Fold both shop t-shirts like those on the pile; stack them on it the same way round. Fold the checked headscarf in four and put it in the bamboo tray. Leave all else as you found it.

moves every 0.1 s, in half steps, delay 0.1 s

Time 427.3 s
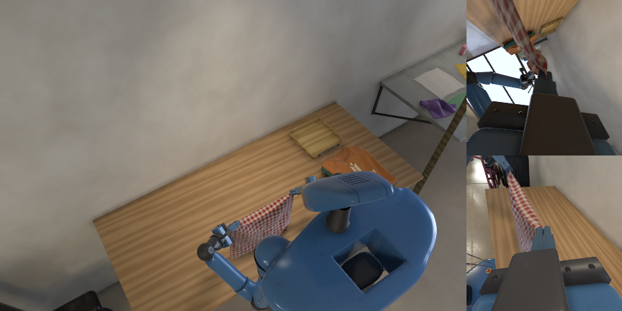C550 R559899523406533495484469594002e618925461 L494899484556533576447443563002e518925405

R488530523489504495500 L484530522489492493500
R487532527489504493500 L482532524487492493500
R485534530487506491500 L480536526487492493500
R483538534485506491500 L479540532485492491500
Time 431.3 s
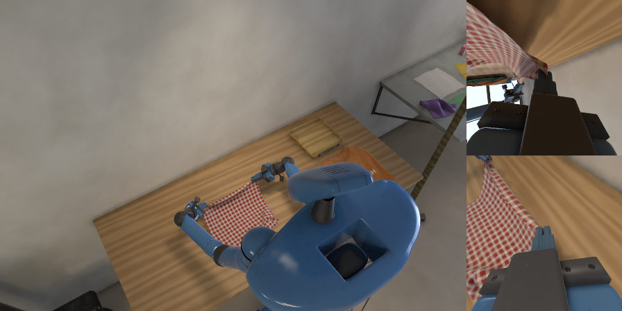C550 R515956587419558498495496600002e591910513 L449957546542557571429472564002e479908447

hold
hold
hold
hold
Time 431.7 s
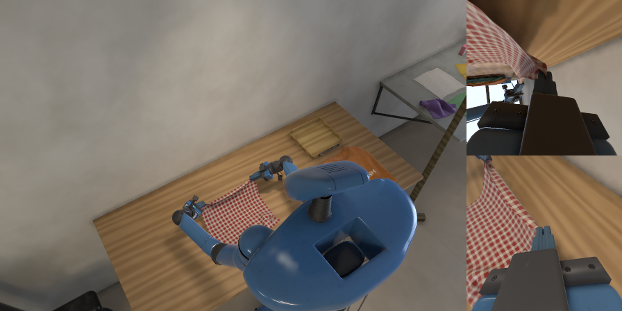C550 R514956588418558498495496600002e589910514 L448956547541557571429472564002e478908449

hold
hold
hold
hold
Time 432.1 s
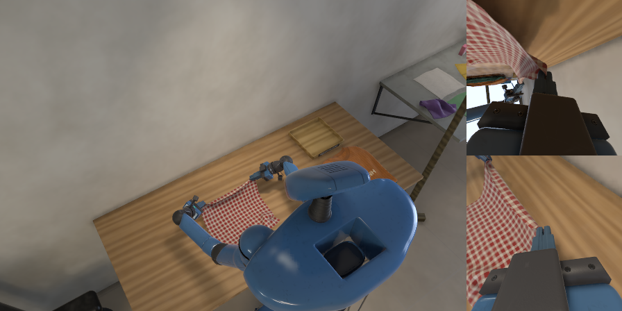C550 R514956588418558498495496600002e589910514 L448956547541557571429472564002e478908449

R502496498 L502496498
R505488491 L505488491
R509480485500500502500 L509480485502500500500
R512474481 L510474481
